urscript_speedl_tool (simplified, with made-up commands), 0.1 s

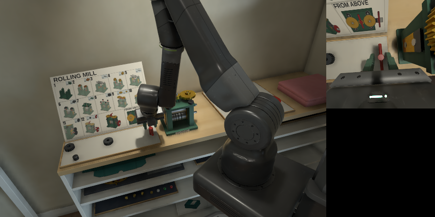R -107 570 731, -10 91 41, 97 0 24, 33. Camera 629, -5 55 83, 100 9 0

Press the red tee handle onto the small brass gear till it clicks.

speedl(in_tool([-0.027, -0.005, 0.064, 0.00, 0.00, 0.00]), a=5)
rq_move(178)
